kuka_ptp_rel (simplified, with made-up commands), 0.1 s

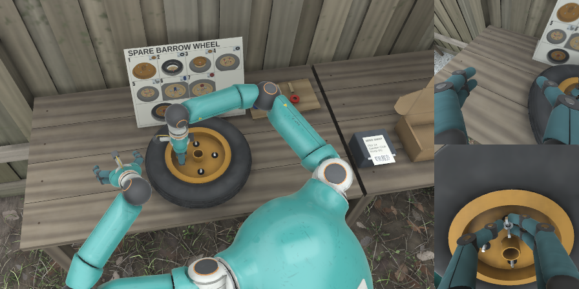R joints 127 37 -71 87 -80 97 -69, 498 29 82, 0 0 -100, 85 -53 0, 6, tips 0 -12 145, 12 10 145, -12 11 147. L joints 87 87 -23 134 -115 83 -30, 543 229 200, 81 -11 -58, -14 -99 -1, 105, tips 0 62 145, 12 -60 147, -12 -60 147. Torso joints 346. Base. Camera -115 395 1246, 42 -36 -84, -64 -77 1

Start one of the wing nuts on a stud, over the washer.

R: PTP_REL {A1 0.96, A2 0.33, A3 -1.33, A4 0.15, A5 0.73, A6 -0.93, A7 11.99}
R: GRIP(0.0)
L: PTP_REL {A1 -0.05, A2 0.05, A3 0.03, A4 0.00, A5 0.02, A6 -0.05, A7 0.00}
